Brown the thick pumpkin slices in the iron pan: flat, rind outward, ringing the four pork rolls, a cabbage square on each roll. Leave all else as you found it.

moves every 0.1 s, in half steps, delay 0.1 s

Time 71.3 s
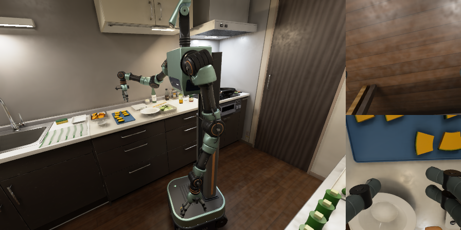C521 R374579589500600499448501585051t500465646i512533647m488533647e451541589 L514712396493599488597510522126t500575645i512426647m488426647e544580416

R463548404500498504500
R464558400
R474570411502500501500
R485576432503502499500
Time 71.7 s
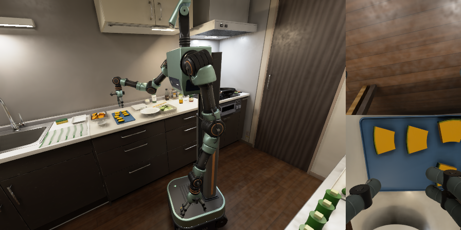C521 R366590569498600498447500585051t500465646i512533647m488533647e444551572 L514712396493599488597509522126t500575645i512426647m488426647e544580416

R497566459501504498500
R503546484501504498500
R504524495
hold
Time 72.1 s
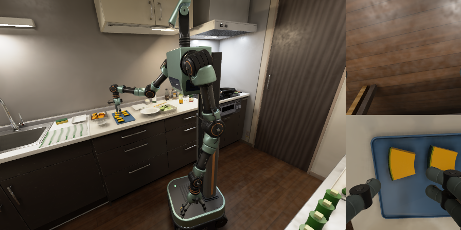C521 R364605559500600500449500586051t500465646i512533647m488533647e443557562 L514712396493599488597510522126t500575645i512426647m488426647e544580416

hold
hold
hold
hold
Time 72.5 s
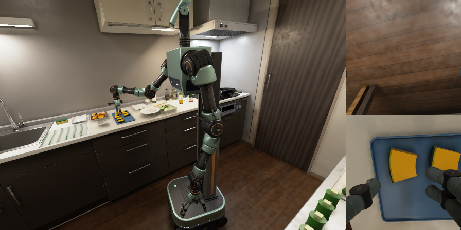C521 R364606559500600500449500586051t500465646i512533647m488533647e443557561 L514712396493599488597510522126t500575645i512426647m488426647e544580416

R504496502
hold
R502498501
hold
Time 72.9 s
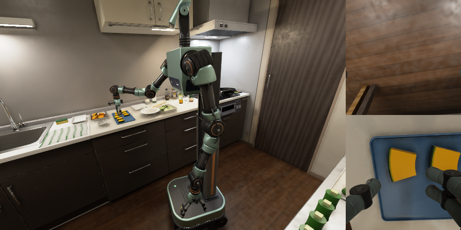C521 R364605559500600500449500586051t500465646i512533647m488533647e443557562 L514712396493599488597510522126t500575645i512426647m488426647e544580416

hold
hold
hold
hold
